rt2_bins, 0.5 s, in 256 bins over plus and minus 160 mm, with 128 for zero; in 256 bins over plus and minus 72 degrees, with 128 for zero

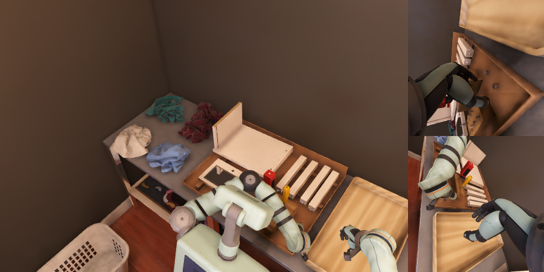R 397 -298 300, 0 0 -100, 71 70 0, 34, tips 12 16 105, 18 63 105, 3 63 105. L 451 -73 61, 3 51 -86, -100 1 -2, 30, tips 13 -11 105, 13 -70 105, 5 -37 62. Base. Camera -266 -353 1373, 50 52 -69, 65 -75 -9

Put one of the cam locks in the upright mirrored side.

0 128 128 128 128 128 128 147 128 128 128 128 128 128 128 128 128 131 128 110 128 128 128 209 128 124 128 128 135 128 129 128 128 128 128 128
